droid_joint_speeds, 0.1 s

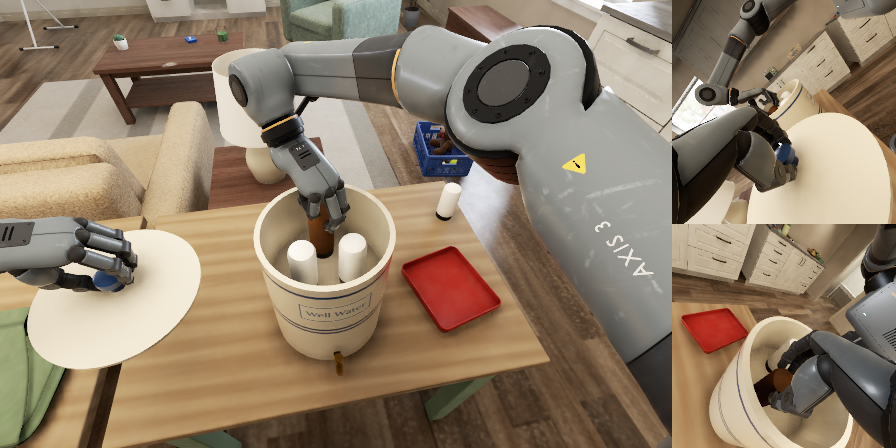R joints 109 8 -117 44 -44 109 -1, 507 55 272, 0 0 -100, -70 -72 0, 36, tips 17 21 123, 26 73 124, 6 74 124, -13 40 59. L joints -29 51 36 116 -67 85 107, 344 334 290, 19 -25 -95, -34 89 -30, 25, tips 17 -27 123, 25 -68 125, 6 -68 125, -14 -62 121. Torso joints 647. Camera 129 6 678, 65 4 -76, 7 -100 0

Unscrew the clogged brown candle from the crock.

[0.39, 0.12, 0.09, 0.77, -0.86, -0.43, -1.47, 0.78, -0.002, -0.009, 0.010, 0.000, 0.000, 0.000, 0.000, 0.000, 0.000, 0.000, 0.000, 0.000, 0.00, 0.00, 0.00, 0.00, 0.00, 0.00, 0.00, 0.90, 0.000, 0.000, 0.000, 0.000, 0.000, 0.000, 0.000, 0.000, 0.000, 0.000, 0.000, 0.000, 0.000]
